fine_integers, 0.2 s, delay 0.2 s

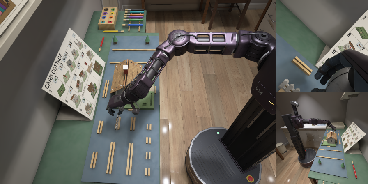R 670 -242 108, 9 -4 -99, 91 -41 10, 15, tips 12 26 105, 20 53 105, 5 53 105, -8 34 55, -18 33 50. Base. Camera 709 240 877, -18 -58 -80, -93 36 -5
66987,-24168,10800,25664,16571,836,1460,1245,2561,10460,2011,5289,10515,507,5275,10530,-810,3405,5526,-1754,3313,4981,0,0,0

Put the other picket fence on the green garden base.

67448,-23872,6770,25630,16542,888,1471,1243,2569,10460,2013,5284,10516,523,5306,10564,-819,3413,5444,-1734,3314,4994,5,5,-2
